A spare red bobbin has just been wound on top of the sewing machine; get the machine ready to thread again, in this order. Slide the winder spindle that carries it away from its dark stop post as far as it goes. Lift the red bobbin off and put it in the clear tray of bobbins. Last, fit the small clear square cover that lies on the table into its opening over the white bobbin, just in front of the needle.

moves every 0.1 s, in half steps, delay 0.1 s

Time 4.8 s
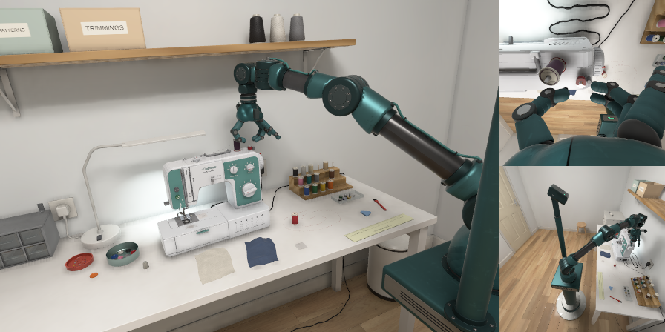C519 R499570521498600501591501542030t500472627i535603629m512520631r488520631l465603629

R500518500t500506501
R502510501t500501500
R499506502t500502499i500497503m500497499r500497499l500497503
Ri500499500m500498500r500498500l500499500
R500502500t500505500m500495500r500495500
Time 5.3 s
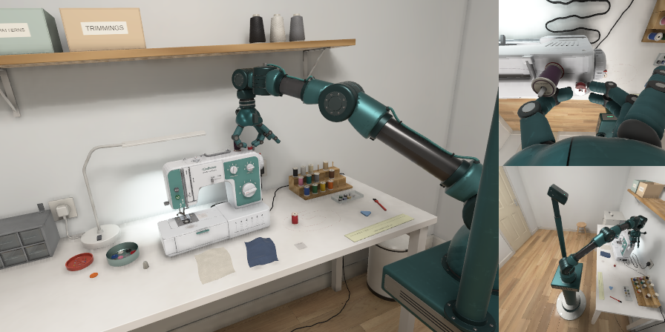C519 R498574521500600500591500542023t500477629i535602630m512518630r488518630l465602630

Rt500505500m500495500r500495500
Rt500505500m500495500r500495500
Rt500505500m500495500r500495500
Rt500505500m500495500r500495500
Rt500499500m500495500r500495500
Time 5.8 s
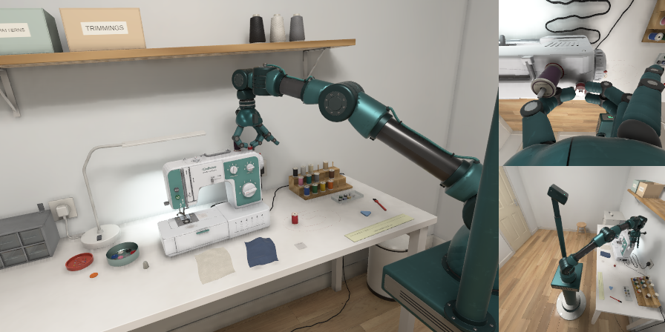C519 R498574521500600500591500542013t500481629i535598633m512512630r488512630l465598633

Rm500495500r500500499
R500502500m500498500r500500499
Rt500504498i500504497m500500499r500498499l500504497
Ri500501499l500501499
Ri500499500m500500499l500499500
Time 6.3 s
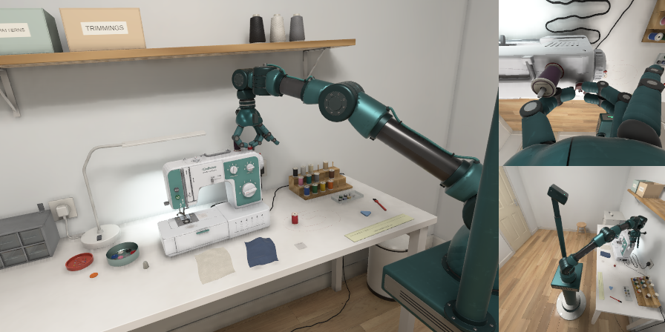C519 R498574521500600500591500542010t500481629i535598633m512508631r488511630l465598633

Rt500503499i500498502m500499499l500498502
Ri500495504r500497498l500495504
Ri500494504l500494504
Ri500496503m500498499r500496498l500496503
Ri500497502l500497502
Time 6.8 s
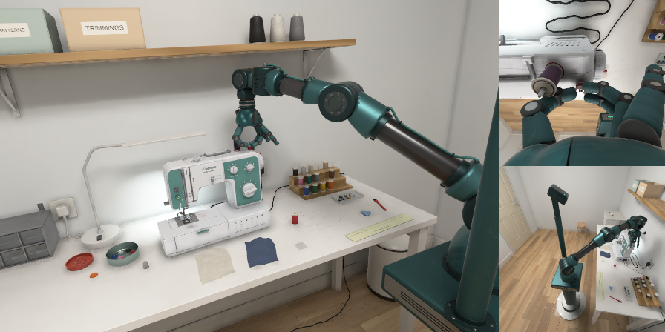C519 R498574521500600500591500542009t500482628i535593637m512508630r488511631l465593637

R498502499i500495503l500496503
R495502497i500496503
R493502496i500496503
R491502495
R491502495
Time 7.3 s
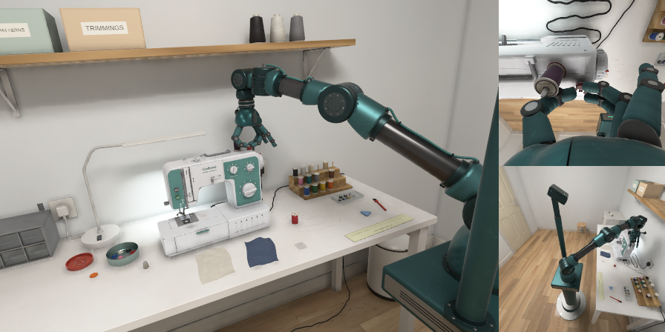C519 R497574520500600500591500542009t500482628i535589640m512508630r488511631l465589640

Ri500500499
R497502498
hold
Ri500499501m500498500
hold
R498500499
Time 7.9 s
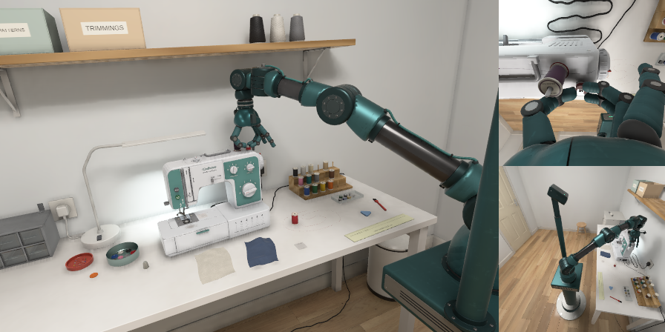C519 R497574520500600500591500542009t500483628i535588640m512509631r488511631l465589640

R498498499
R498494499t500502500r500495497
R500486500
R500478500503500502500m500497498
R501468498506500506500
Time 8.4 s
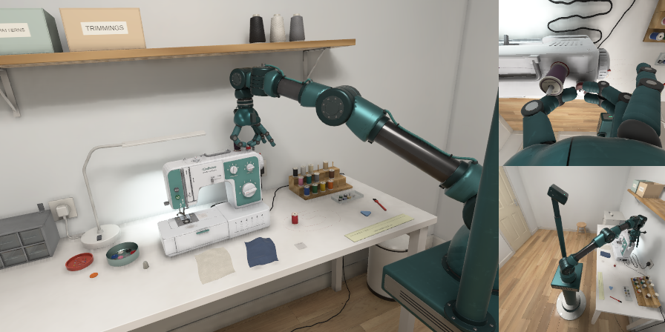C519 R497572520500600500591500542008t500483629i535587641m512509631r488511631l465589640

R504462500507500511500i500501499m500498498
R518468505510500515500t500502499i500502498m500499499r500496498l500501499
R534472510516500516500i500503498
R551480515518500517500
R567490520518500517500t500503498i500501500l500499500
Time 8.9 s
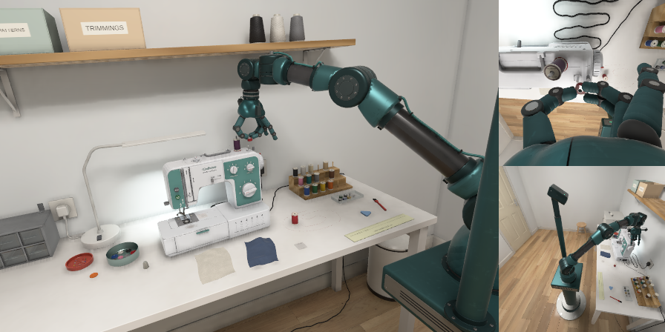C519 R501564521489599510590506543008t500482630i535589639m512508630r488510630l465589639

R580498525518500517500i500499501
R593508527521500516500i500497501l500498501
R605522530521502516500i500499501
R601542525520502514500i500499501
R592566520519500511500
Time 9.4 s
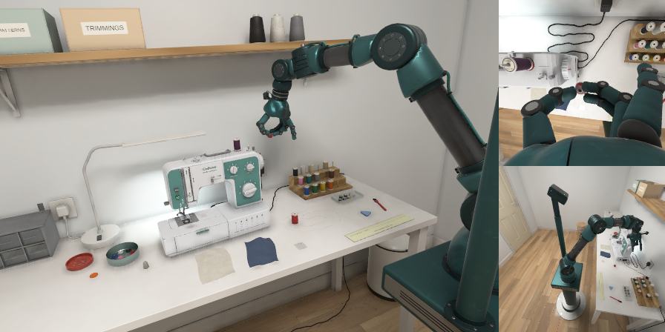C519 R525566529474593527589512544008t500482630i535588640m512508630r488510630l465587640

R583588515518500508500i500500499l500499501
R576602511515502506500
R571610508514502503500
R571608508514502503500i500499501m500500501
R578600512512504502500
